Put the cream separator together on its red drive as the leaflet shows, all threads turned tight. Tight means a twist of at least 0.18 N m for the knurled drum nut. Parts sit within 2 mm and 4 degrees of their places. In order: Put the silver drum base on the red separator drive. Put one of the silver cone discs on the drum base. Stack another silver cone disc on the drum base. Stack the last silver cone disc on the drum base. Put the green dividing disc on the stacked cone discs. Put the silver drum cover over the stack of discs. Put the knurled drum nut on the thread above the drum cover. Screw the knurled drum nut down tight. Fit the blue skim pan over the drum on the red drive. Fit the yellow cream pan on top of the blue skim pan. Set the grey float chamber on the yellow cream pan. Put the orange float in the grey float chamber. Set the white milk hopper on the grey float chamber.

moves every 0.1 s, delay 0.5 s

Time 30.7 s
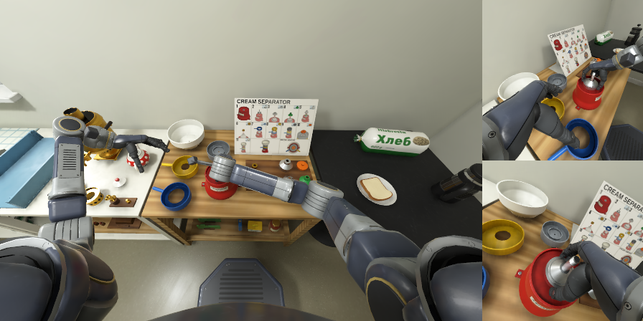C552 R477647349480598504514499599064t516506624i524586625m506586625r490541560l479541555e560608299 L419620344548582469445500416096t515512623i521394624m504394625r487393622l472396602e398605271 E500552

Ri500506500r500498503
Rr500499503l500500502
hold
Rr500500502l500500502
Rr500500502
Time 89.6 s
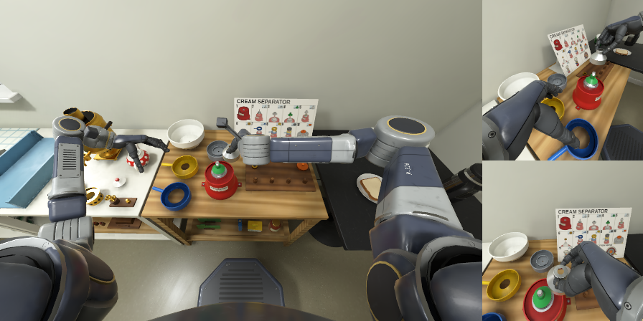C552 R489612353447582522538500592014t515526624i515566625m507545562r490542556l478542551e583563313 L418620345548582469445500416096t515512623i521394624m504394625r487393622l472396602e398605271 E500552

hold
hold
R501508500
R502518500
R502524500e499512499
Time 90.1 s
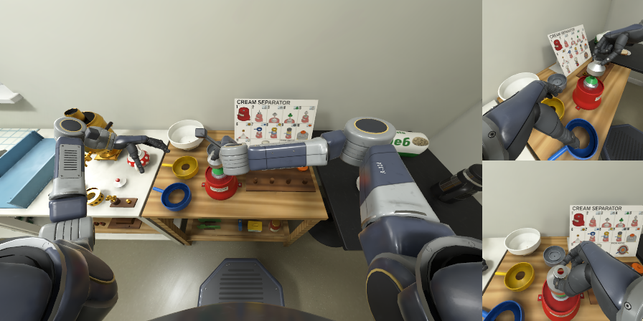C552 R477616349446582520535500594014t515526624i515566625m507545562r490542556l478542551e572566316 L418621345548582469445500416096t515512623i521394624m504394625r487393622l472396602e398605271 E500552

R502524500500500500500e498511499
R501522499e498510499
R501517498e499511498
R501509498e499506499
R502502499e500501500
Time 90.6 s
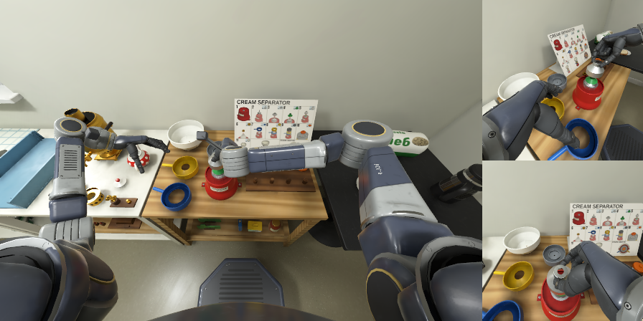C552 R477621349446582520534500594014t515526624i515566625m507545562r490542556l478542551e572570316 L418620345548582469445500416096t515512623i521394624m504394625r487393622l472396602e398605271 E500552

hold
hold
hold
hold
hold
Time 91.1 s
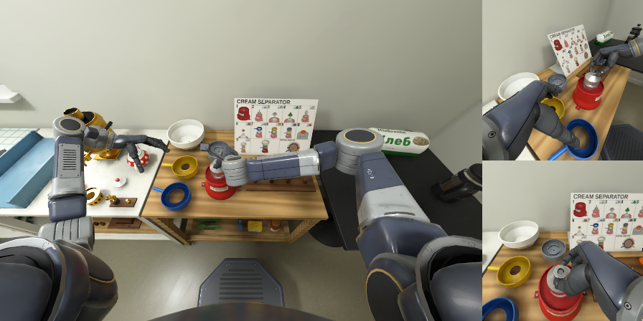C552 R477630349446582520534500594014t515526624i515566625m507545562r490542556l478542551e572573315 L418620345548582469445500416096t515512623i521394624m504394625r487393622l472396602e398605271 E500552

hold
hold
R501500499
R501502499
R501504498
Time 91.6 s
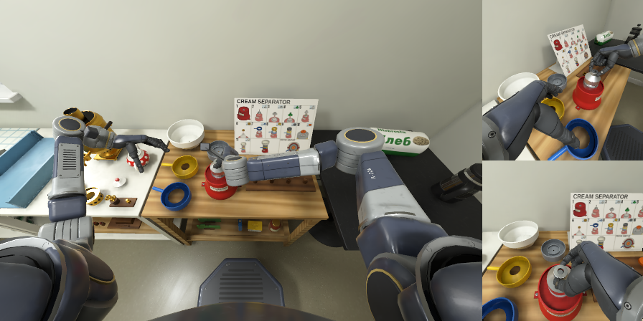C552 R477630349446582520534500594014t515526624i515566625m507545562r490542556l478542551e572573315 L418620345548582469445500416096t515512623i521394624m504394625r487393622l472396602e398605271 E500552

R501504498
R501504499t500516496r500501499
R502504499
R502504499
R501504499
R501504499
hold
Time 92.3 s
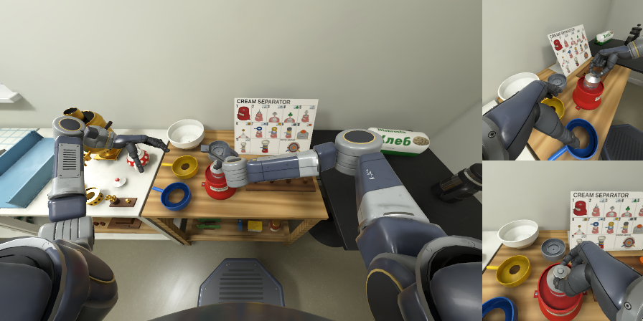C552 R477631349446582520534500594014t515526624i515566625m507545562r490542556l478542551e572574315 L418620345548582469445500416096t515512623i521394624m504394625r487393622l472396602e398605271 E500552

hold
hold
Lr500502500
Li501500500m501500500r500520501l501508504
Li502500500r501552487l503537506
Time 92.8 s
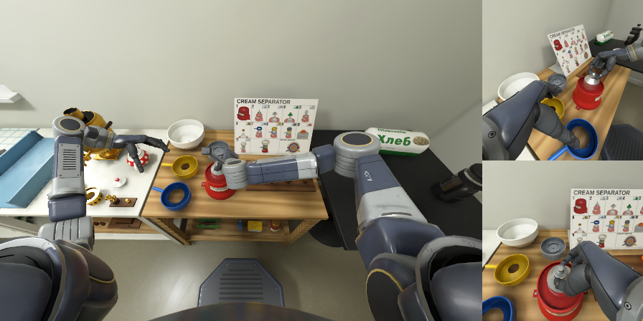C552 R477634349446582520534500594014t514527624i515566625m507545562r490543556l478542551e572576314 L418620345548582469445500416096t515512623i521394624m504394625r487393622l472396602e398605271 E500552

Lm502500500r502563458l507561486
Li502500500r502544447l507556457
Lr502516459l505529452
Lr501502485l501505470
Lr500500498l500499492
Rt501512497i502488497 L502497499t500496501i500507501m500504500r500500497l500499497
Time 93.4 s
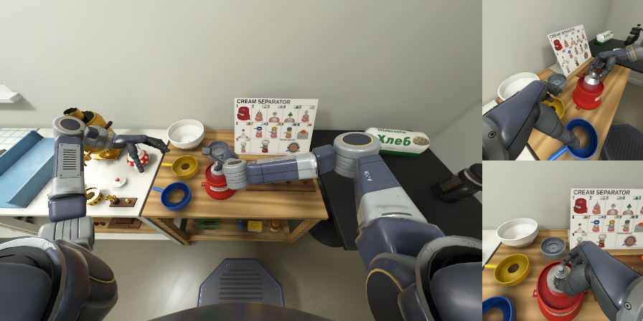C552 R477634349446582520534500594014t514527624i515566625m507545562r490543556l478542551e572576314 L418620345548582469445500416096t515512623i522395624m505394625r488416622l473407607e398605271 E500552

Rt501504499i501496499 L504488500t500488501i500515501m500512500
Rt500499500i500501500 L510480502t500489501i500514501m500512500
Rt500498500i500502500 L528487506502499504500t500487500i500511500m500512500
Rt499497500i499503500 L542498510504499507500t500488500i500511500m500512500
Rt500496500i500504500e502515495 L531502507t500487500i500511500m500512500
